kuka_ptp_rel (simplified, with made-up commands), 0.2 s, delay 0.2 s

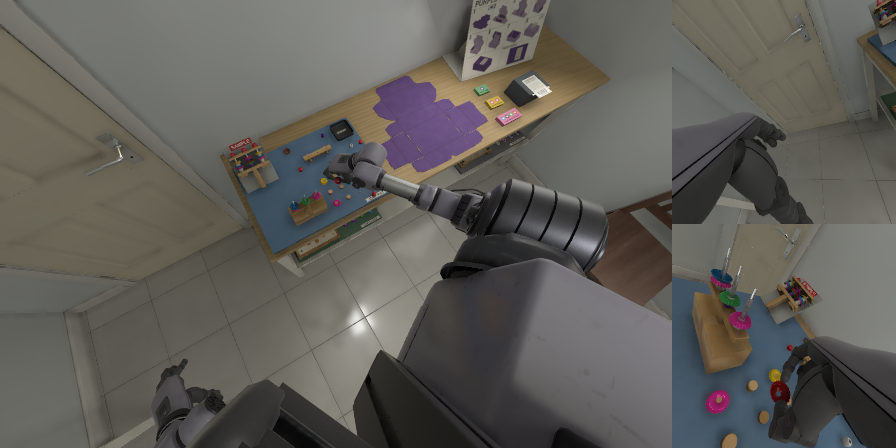R joints -14 31 98 31 -46 -1, 410 -434 895, 0 -1 -100, 100 9 0, 13, tips 16 26 108, 22 64 110, 5 43 69, -12 41 61, -27 39 55. L joints -14 6 128 4 -77 4, 390 290 1015, 0 0 -100, -100 0 0, 96, tips 15 12 123, 26 -105 124, 5 -106 125, -16 -106 122, -40 -102 103. Torso joints 626. Base. Camera 187 -45 1710, 16 -27 -95, -86 -51 0

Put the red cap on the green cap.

R: PTP_REL {A1 2.65, A2 -3.49, A3 5.72, A4 -3.43, A5 -8.44, A6 1.58}
R: GRIP(9.6)
L: PTP_REL {A1 -0.04, A2 0.08, A3 0.03, A4 0.04, A5 0.00, A6 0.05}
